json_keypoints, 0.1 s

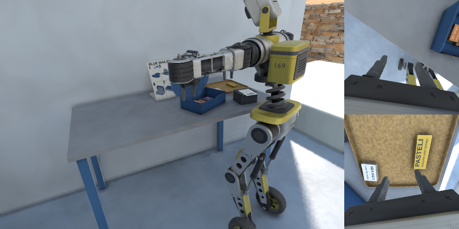R 490 -375 94, -5 1 -100, -17 -99 0, 64. L 303 277 183, 17 0 -99, 0 -100 0, 70. Base. Camera -431 1036 575, 69 -59 -42, -68 -73 -8
{"right": {"points": [495.9, -376.6, 213.7, 497.1, -333.9, 94.0, 482.9, -416.5, 93.7]}, "left": {"points": [282.0, 276.8, 301.5, 302.9, 231.7, 183.3, 302.5, 321.8, 183.2]}, "base": [0.0, 0.0, 0.000]}

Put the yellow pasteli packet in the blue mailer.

{"right": {"points": [501.8, -430.9, 210.6, 515.9, -392.1, 90.4, 483.5, -469.4, 90.9]}}
